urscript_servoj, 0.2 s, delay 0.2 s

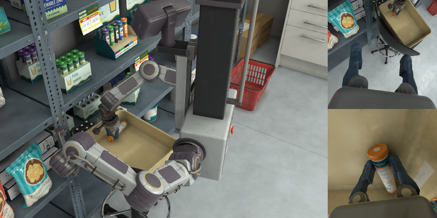R joints 107 3 45 70 60 -29 77, 457 -135 649, -2 -12 -99, 98 -18 0, 26. L joints 161 64 48 80 82 -62 48, 372 334 982, 30 -70 -64, -93 -37 -3, 72. Torso joints 250. Base. Camera -121 1049 1815, 21 -76 -62, -96 -27 0
servoj([1.8631, 0.0452, 0.7789, 1.2132, 1.0518, -0.5036, 1.3417]) # right
rq_move(164) # right
servoj([2.8144, 1.1221, 0.8327, 1.4012, 1.4300, -1.0775, 0.8401]) # left
rq_move(0) # left
set_torso([0.250])
set_base([0.000, 0.000, 0.0000])

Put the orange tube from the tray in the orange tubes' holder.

servoj([2.0503, 0.1093, 0.8328, 1.3107, 1.1374, -0.5935, 1.3307]) # right
rq_move(255) # right
servoj([2.8143, 1.1241, 0.8347, 1.4042, 1.4290, -1.0759, 0.8433]) # left
